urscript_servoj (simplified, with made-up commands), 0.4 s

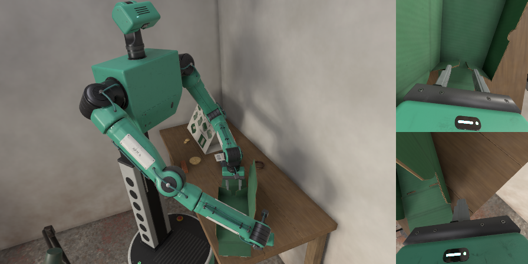R joints 45 -1 -41 22 65 -68 -107, 640 -37 41, -18 49 -85, 94 34 0, 0. L joints 9 29 -47 102 26 -85 -15, 406 169 74, 1 -1 -100, -88 -48 0, 53. Torso joints 875. Base. Camera 911 -731 1016, -54 68 -50, 81 57 -9
right: servoj([0.7858, -0.0245, -0.7171, 0.3817, 1.1280, -1.1923, -1.8610])
right: rq_move(255)
left: servoj([0.1585, 0.5084, -0.8187, 1.7744, 0.4597, -1.4876, -0.2561])
left: rq_move(133)
set_torso([0.875])
set_base([0.000, 0.000, 0.0000])

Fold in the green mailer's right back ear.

right: servoj([0.6235, 0.0688, -0.6713, 0.6865, 1.1523, -1.2068, -1.7107])
left: servoj([0.1501, 0.5060, -0.8288, 1.7499, 0.4519, -1.4724, -0.2613])
left: rq_move(126)
set_torso([0.874])
